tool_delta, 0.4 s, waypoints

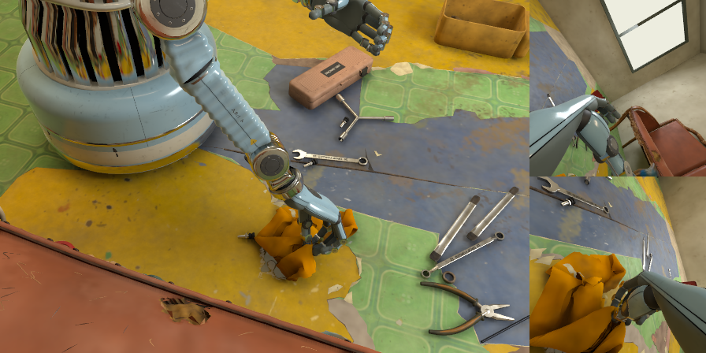R 102 777 443, -26 84 -47, 91 38 18, 0, tips 16 84 124, 25 96 126, 6 97 127, -11 92 122, -28 95 107. L 164 458 739, -43 -17 -89, -90 -4 44, 108, tips 16 -23 126, 25 -155 127, 7 -155 127, -11 -156 122, -28 -156 103. Camera 836, 1 78 62, 100 -1 0

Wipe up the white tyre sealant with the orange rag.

R568477515503504490500t502515493i498489497m500493498r500500500l500501500 L500500501500500500500
